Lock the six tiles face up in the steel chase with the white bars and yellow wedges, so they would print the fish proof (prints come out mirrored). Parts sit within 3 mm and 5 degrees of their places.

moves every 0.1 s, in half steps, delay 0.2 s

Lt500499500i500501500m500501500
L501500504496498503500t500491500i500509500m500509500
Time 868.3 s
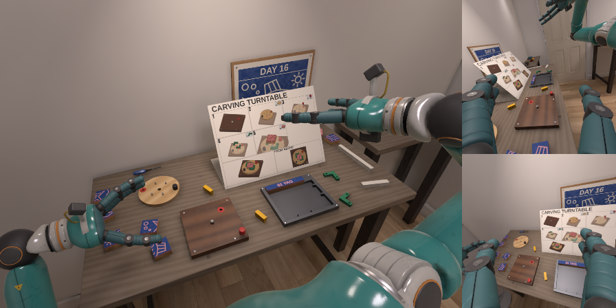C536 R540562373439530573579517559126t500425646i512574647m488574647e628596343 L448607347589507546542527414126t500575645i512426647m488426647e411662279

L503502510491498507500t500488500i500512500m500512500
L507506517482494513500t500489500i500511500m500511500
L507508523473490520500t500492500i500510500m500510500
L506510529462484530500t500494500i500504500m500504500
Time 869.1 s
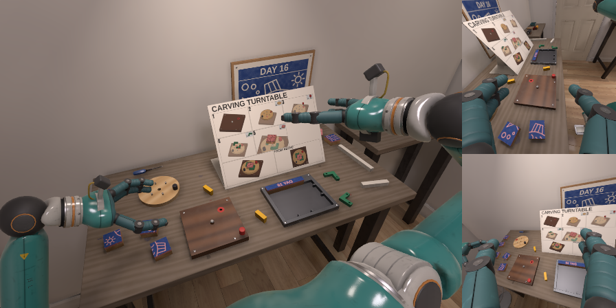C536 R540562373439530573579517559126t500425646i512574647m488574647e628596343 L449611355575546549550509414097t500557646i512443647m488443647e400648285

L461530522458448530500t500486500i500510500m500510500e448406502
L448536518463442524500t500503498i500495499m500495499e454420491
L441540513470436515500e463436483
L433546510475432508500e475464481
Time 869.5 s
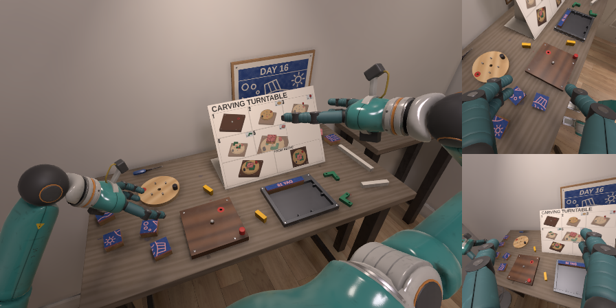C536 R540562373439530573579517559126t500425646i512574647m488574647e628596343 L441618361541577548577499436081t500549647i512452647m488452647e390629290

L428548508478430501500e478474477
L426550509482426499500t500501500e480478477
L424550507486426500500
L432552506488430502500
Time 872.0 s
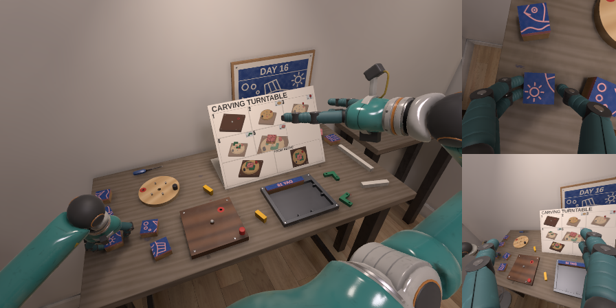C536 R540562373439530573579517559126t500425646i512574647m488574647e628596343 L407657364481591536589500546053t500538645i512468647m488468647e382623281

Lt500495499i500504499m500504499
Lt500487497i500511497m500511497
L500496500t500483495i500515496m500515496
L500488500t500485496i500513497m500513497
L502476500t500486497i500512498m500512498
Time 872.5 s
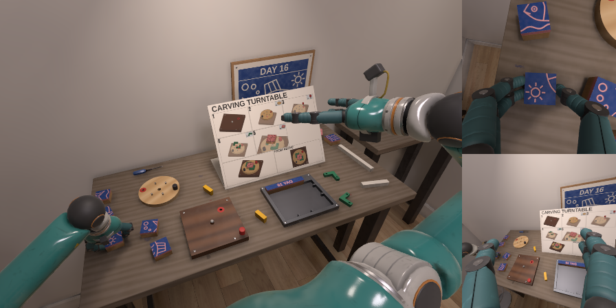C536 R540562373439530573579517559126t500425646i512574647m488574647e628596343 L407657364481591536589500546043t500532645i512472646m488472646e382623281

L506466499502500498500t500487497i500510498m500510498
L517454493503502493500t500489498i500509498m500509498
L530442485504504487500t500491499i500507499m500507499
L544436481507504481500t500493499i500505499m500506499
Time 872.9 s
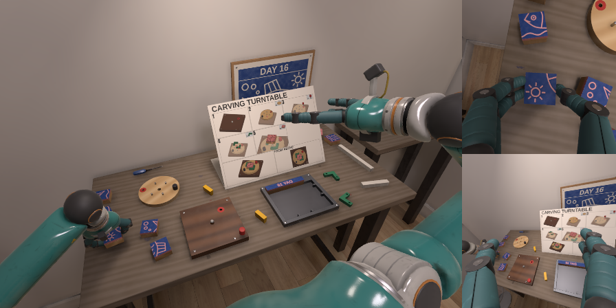C536 R540562373439530573579517559126t500425646i512574647m488574647e628596343 L408651363482591537589499546043t500532645i512472646m488472646e382621281

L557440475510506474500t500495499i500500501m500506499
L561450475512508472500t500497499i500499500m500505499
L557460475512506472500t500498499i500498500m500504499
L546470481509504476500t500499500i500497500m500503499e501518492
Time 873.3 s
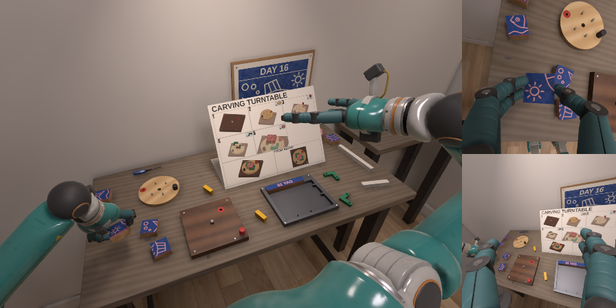C536 R540562373439530573579517559126t500425646i512574647m488574647e628596343 L419638359498590543589482542041t500532645i512475646m488471647e381618281

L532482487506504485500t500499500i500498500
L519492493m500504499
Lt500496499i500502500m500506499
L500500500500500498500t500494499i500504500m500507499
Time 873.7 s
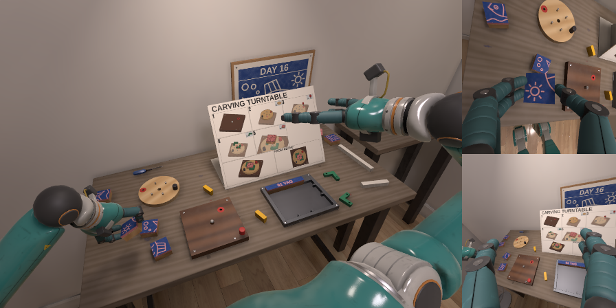C536 R540562373439530573579517559126t500425646i512574647m488574647e628596343 L428632356512586549587467537044t500533645i512473646m488471647e381621279

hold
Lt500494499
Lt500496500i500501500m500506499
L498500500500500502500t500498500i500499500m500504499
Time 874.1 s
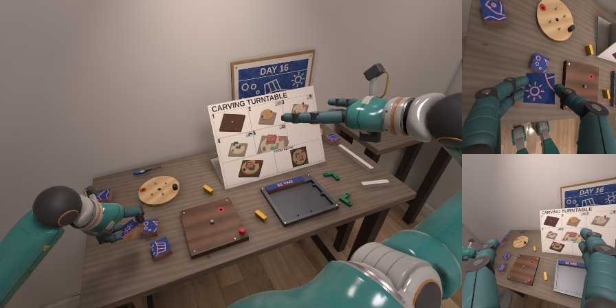C536 R540562373439530573579517559126t500425646i512574647m488574647e628596343 L428632356513586549586466537042t500532645i512476646m488471647e381621279

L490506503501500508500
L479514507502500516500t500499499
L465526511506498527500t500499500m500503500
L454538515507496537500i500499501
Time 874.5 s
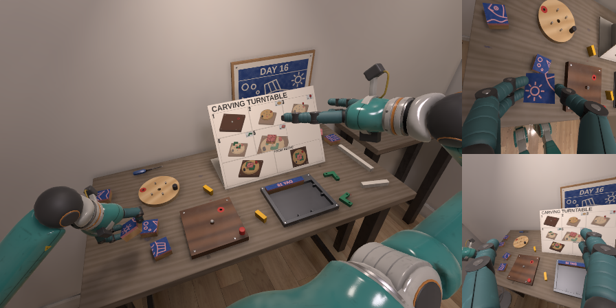C536 R540562373439530573579517559126t500425646i512574647m488574647e628596343 L427633356509587549588469537042t500533646i512475646m488471647e380621279

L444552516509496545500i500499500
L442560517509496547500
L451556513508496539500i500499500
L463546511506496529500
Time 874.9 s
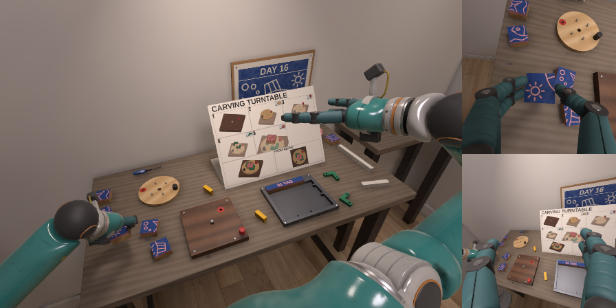C536 R540562373439530573579517559126t500425646i512574647m488574647e628596343 L416642359483583554592494538044t500533646i512474646m488471647e380621277

L477538507503498518500
L488530504t500499500
L496522501500500502500m500502499
L500518498
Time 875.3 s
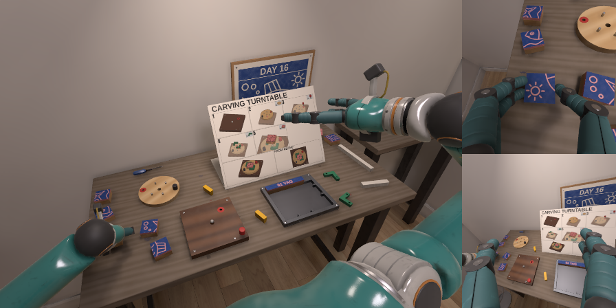C536 R540562373439530573579517559126t500425646i512574647m488574647e628596343 L408652362467576555591510540044t500533646i512474646m488471647e380624275

L502514500
L500510500
L500506500
hold
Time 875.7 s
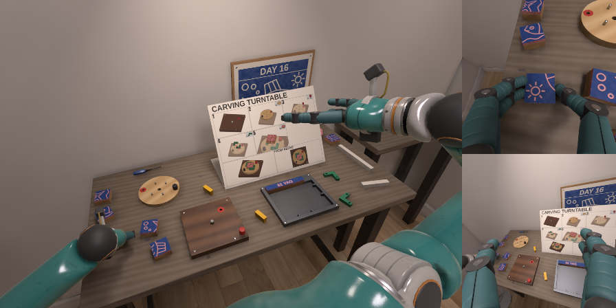C536 R540562373439530573579517559126t500425646i512574647m488574647e628596343 L408655362467576556591510540044t500534646i512474647m488471647e380626274

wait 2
Lt500499500m500501500
Lt500501500i500499500m500499500
Lt500503500i500497500m500497500
Lt500504500i500496500m500496500
Lt500505500i500494500m500494500
Lt500505500i500490500m500493500
Lt500502500m500494500
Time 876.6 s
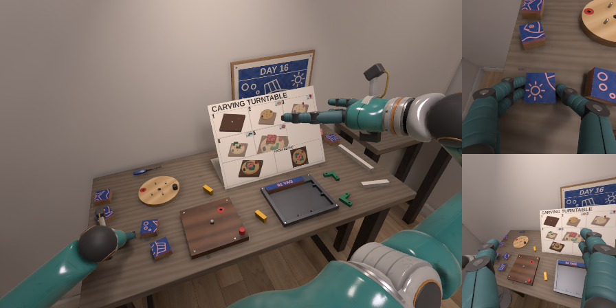C536 R540562373439530573579517559126t500425646i512574647m488574647e628596343 L408656361467576556591510540049t500536646i512471647m488469647e380626273

hold
hold
hold
hold
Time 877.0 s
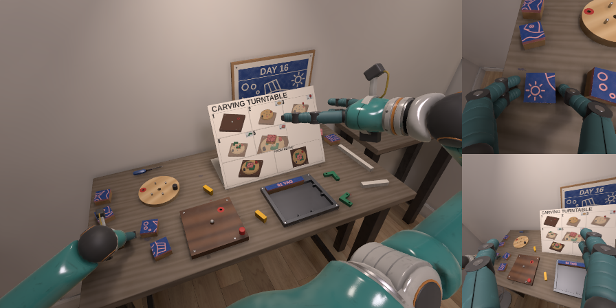C536 R540562373439530573579517559126t500425646i512574647m488574647e628596343 L408656361467576556591510540061t500540646i512462647m488462647e380626273

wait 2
L500500500497500496500
L498500502484498486500
L497500507472498476500
L499502508465498471500
L499502506468498472500
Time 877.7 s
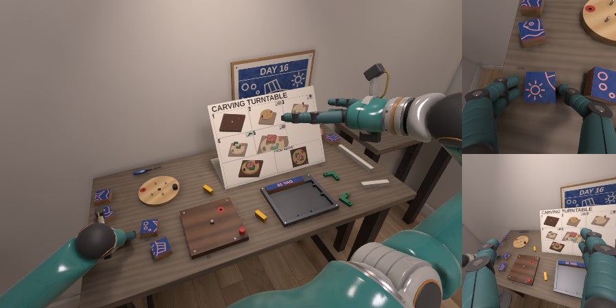C536 R540562373439530573579517559126t500425646i512574647m488574647e628596343 L408656361470580552591508540061t500540646i512462647m488462647e380626274

L498502502481498483500
L500500500
hold
hold
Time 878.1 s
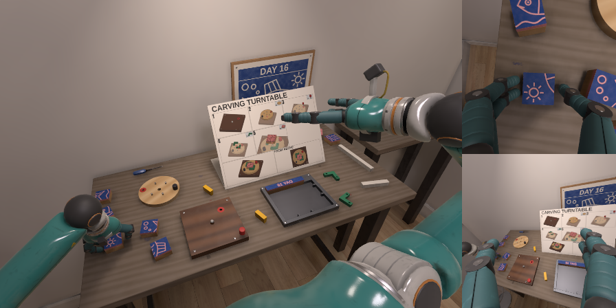C536 R540562373439530573579517559126t500425646i512574647m488574647e628596343 L408657362486593533591499541061t500540646i512462647m488462647e382623280

Lt500495500i500505500m500505500
L498502500
Lt500495500i500505500m500505500
L500502500498500500500t500494500i500505500m500505500
Li500504500m500505500
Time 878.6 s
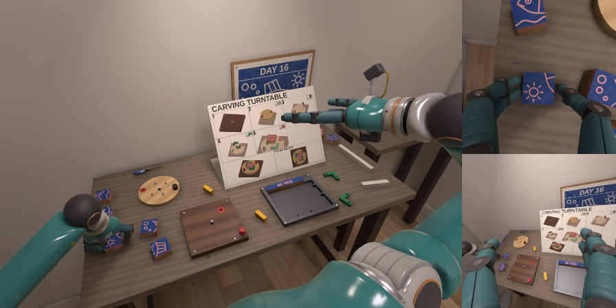C536 R540562373439530573579517559126t500425646i512574647m488574647e628596343 L408657362486593533591499541055t500536646i512465647m488465647e382623280

Lt500491498i500507499m500507499
Lt500482495i500513497m500514497
Li500513497
L500500500t500488497i500511498m500510498
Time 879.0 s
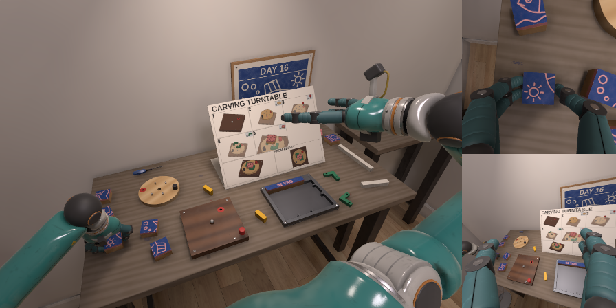C536 R540562373439530573579517559126t500425646i512574647m488574647e628596343 L408657362485594532591500541046t500531646i512469647m488468646e382623281

L500494500t500491498i500509499m500508499
L500486500t500493498i500507499m500507499
L504472499t500494499i500506499m500505500
L509462495502502498500t500495499i500505499
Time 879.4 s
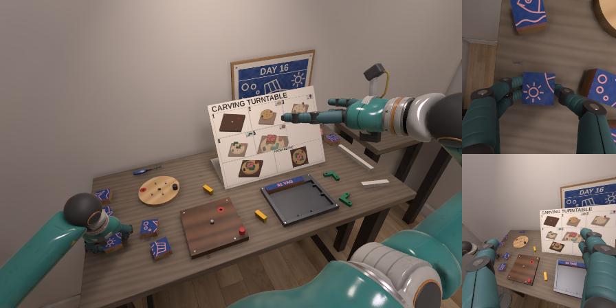C536 R540562373439530573579517559126t500425646i512574647m488574647e628596343 L408656362486594532591500541043t500530645i512469647m488469646e382623281

L521448489505502491500t500495499m500504499
L534438485508502485500t500495499i500504499m500504499
L551436478511504480500t500496499m500503499
L561440475515506476500e497506490
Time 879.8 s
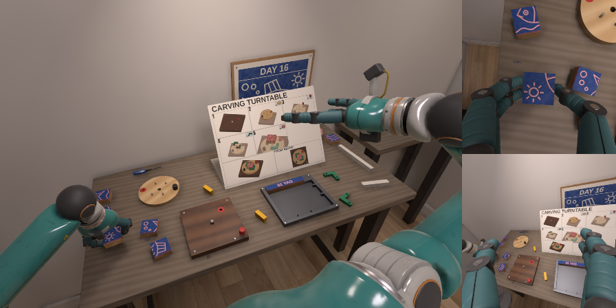C536 R540562373439530573579517559126t500425646i512574647m488574647e628596343 L411647361490593535592495540044t500530645i512469647m488469647e381619281

L561452475514506474500t500495499i500505499m500504499
L553464478513506476500t500493498i500506499m500505499
L540476482510504482500t500492498i500507499m500506499
L527486488506502489500
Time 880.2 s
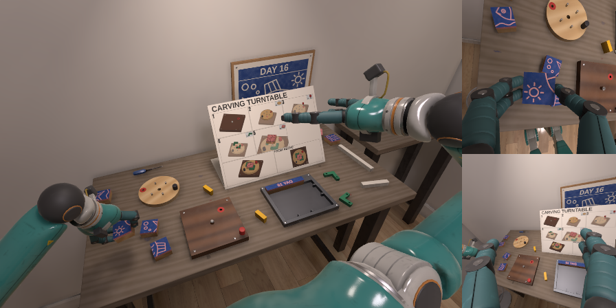C536 R540562373439530573579517559126t500425646i512574647m488574647e628596343 L424635356507589545590475535045t500531645i512469646m488469646e380620279

L514494496
hold
L500500500
hold
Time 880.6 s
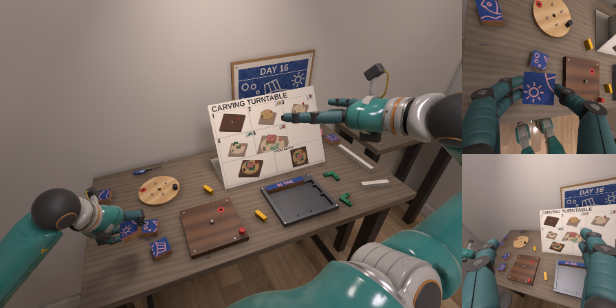C536 R540562373439530573579517559126t500425646i512574647m488574647e628596343 L429632354514586548589468532044t500530645i512470647m488469646e380621278

hold
B501498499
B502494498
B503489496
B505484494
B506480493
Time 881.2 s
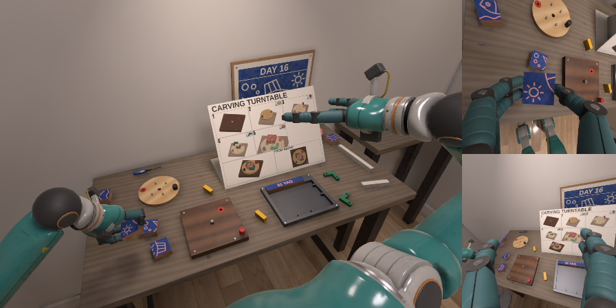C536 R540561373440530574579516558126t500425646i512574647m488574647e629596343 L430632355514586548589467532044t500530645i512470647m488469646e381621279

B507476492
B508473490
B509470489
B510467488
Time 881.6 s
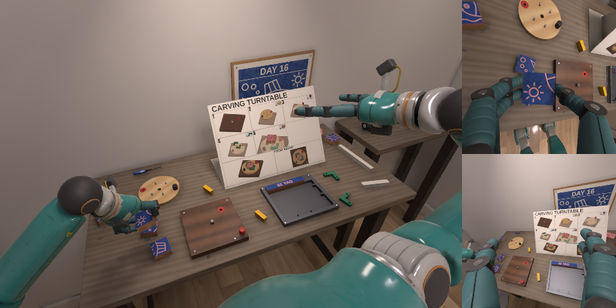C536 R549562379441530575581517557126t500425646i512574647m488574647e636596347 L438632363515586548590467530044t500530645i512470647m488469646e387621288

B511465488
B511464487
B511463487
B511462486
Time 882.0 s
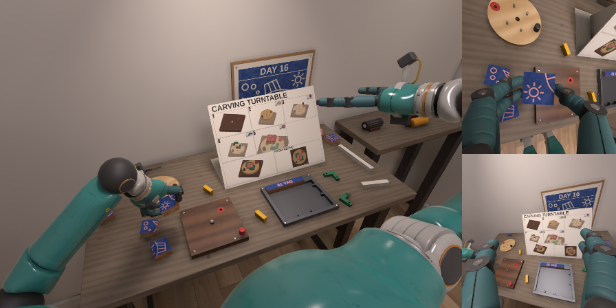C536 R563562389444530577583517554126t500425646i512574647m488574647e649596354 L452632376517586547591468527044t500530645i512470647m488469646e398621303

B511462486
B511463487
B511464487
B510466488
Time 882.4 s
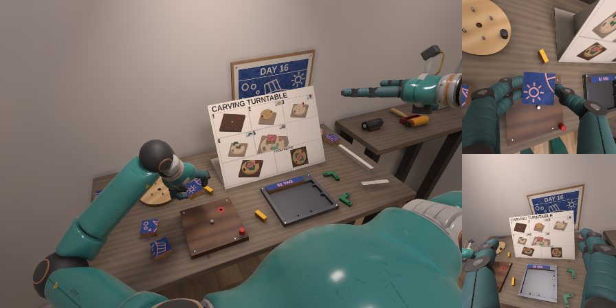C536 R580562399447530579585517550126t500425646i512574647m488574647e665596360 L469632392519586547592468523044t500530645i512470647m488469646e412621321

B509469489
B508472490
B508475491
B507479492
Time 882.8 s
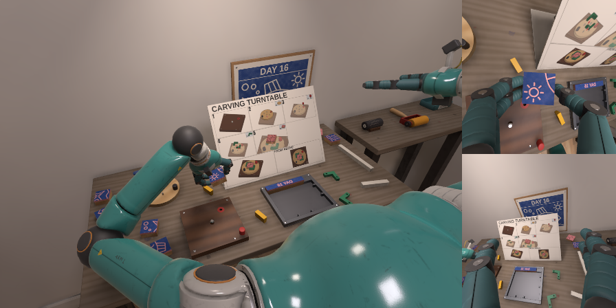C536 R596562408450530581587517547126t500425646i512574647m488574647e679596366 L484632404520587546593468520044t500530645i512470647m488469646e425621336

B505482493
B504487495
B503491497
hold
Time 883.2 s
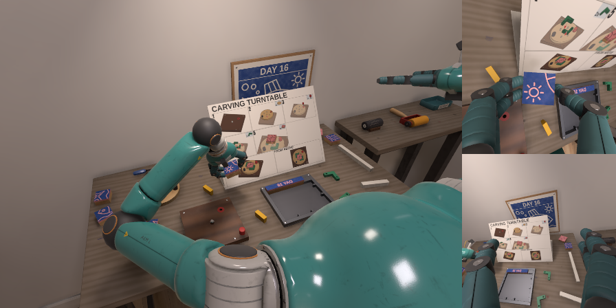C536 R607562413452531582588517545126t500425646i512574647m488574647e689596369 L495632413522587545593468517044t500530645i512470647m488469646e434621345

hold
hold
hold
hold
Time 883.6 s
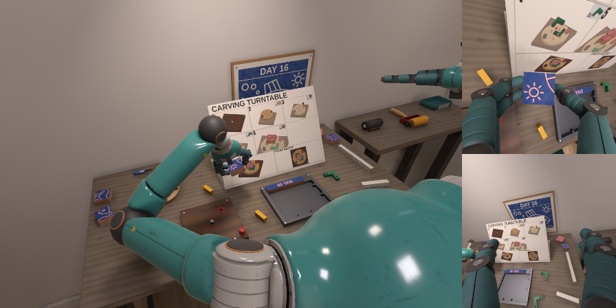C536 R609562415452530582588517545126t500425646i512574647m488574647e691596370 L497632415522587545593468517044t500530645i512470647m488469646e436621348

L508500497501506504500t500493499
L515500492503516506500
L529500488503528510500
L540502484504540514500t500494499i500506499m500505500
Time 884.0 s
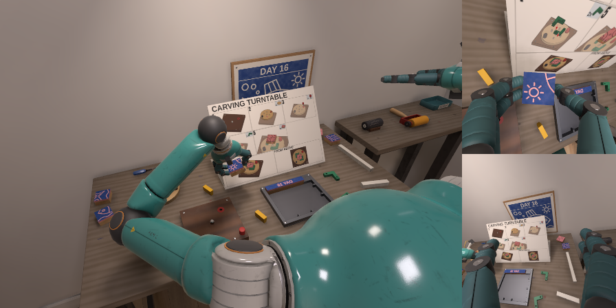C536 R609562414452530583588517545126t500425646i512574647m488574647e691596370 L497632414522587545594469515044t500530645i512470647m488469646e436621348

L551504478507552517500m500504500
L561508473507562519500t500495499i500505499
L568512468507570519500i500504499m500503499
L568516470507574519500t500496499
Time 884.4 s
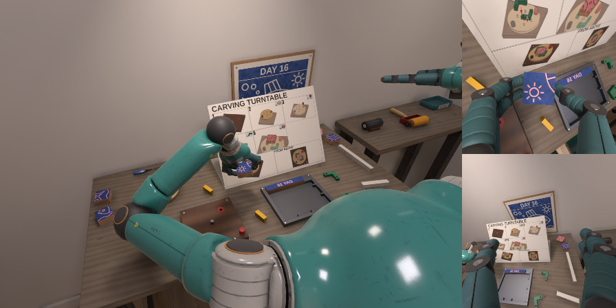C536 R609562414452530583588517545126t500425646i512574647m488574647e691596370 L506633411526587541597478487044t500531646i512470647m488469647e438620351

L568522470507574517500i500503499m500502499
L568526470505572518500i500504499m500503499
L563530473502566516500t500493499i500505499m500504499
L553534478502556512500t500491498i500507499m500506499
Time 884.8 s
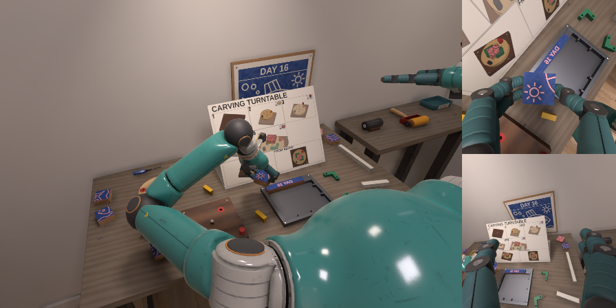C536 R609562414452530583588517545126t500425646i512574647m488574647e691596370 L521636404533590530578493438045t500531646i512470646m488469646e443620358

L540532482501544508500i500508499m500507499
L529528488501532506500m500506499
L517520493501518504500t500493498i500507498
L508514497500508502500t500494499i500506499m500504500
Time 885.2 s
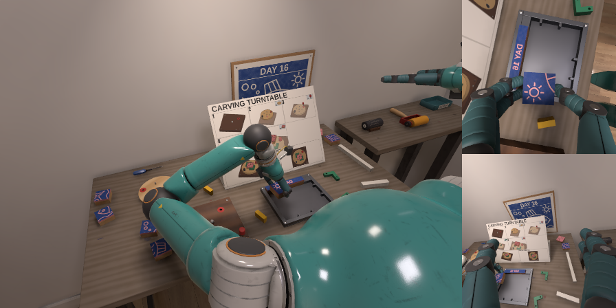C536 R609562414452530583588517545126t500425646i512574647m488574647e691596370 L533643398534593517545500411044t500531645i512470646m488470646e450622364

Li500505499
L500502500
Lt500494499m500504499
Lt500495499i500504499m500503499
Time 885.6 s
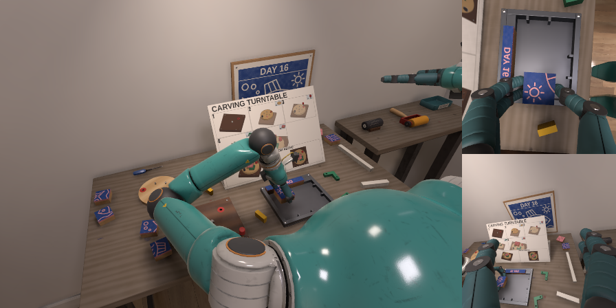C536 R609562414452530583588517545126t500425646i512574647m488574647e691596370 L535647397533593514537501407044t500531646i512470646m488470647e452623365

L500502500
L500510498498500502500t500496499
L497518496497500505500t500494499
L497528496497500505500t500493499i500505499m500504499
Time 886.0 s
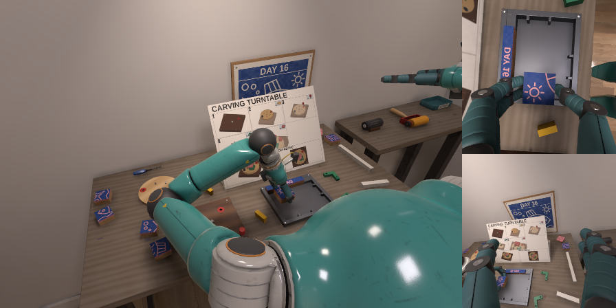C536 R609562414452530583588517545126t500425646i512574647m488574647e691596370 L535647397533593514537501407045t500531646i512470646m488469646e452623365

L497532496499500504500t500492498i500506499m500505499
L497530496
L498522498t500493499
L498514500t500494499
